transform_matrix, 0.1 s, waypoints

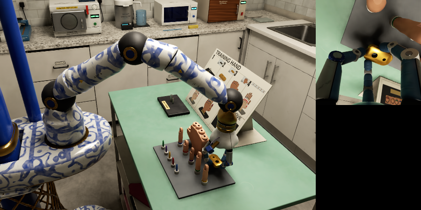R 561 -274 49, 0 0 -100, -1 100 0, 30, tips 0 -14 145, 29 16 146, -18 10 146. Base. Camera 133 -892 715, 26 82 -52, 95 -30 1
matrix: -1.000 -0.014 0.004 0.561 -0.014 1.000 0.000 -0.274 -0.004 0.000 -1.000 0.049; gripper: 0.030; thumb: 0.000 -0.014 0.145; index: 0.029 0.016 0.146; middle: -0.018 0.010 0.146
base: 0.000 0.000 0.000

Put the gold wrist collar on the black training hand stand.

matrix: -0.999 -0.034 0.006 0.562 -0.034 0.999 -0.001 -0.272 -0.006 -0.001 -1.000 0.077; gripper: 0.015; thumb: 0.000 -0.011 0.143; index: 0.020 0.012 0.143; middle: -0.009 0.008 0.142
base: 0.000 0.000 0.001
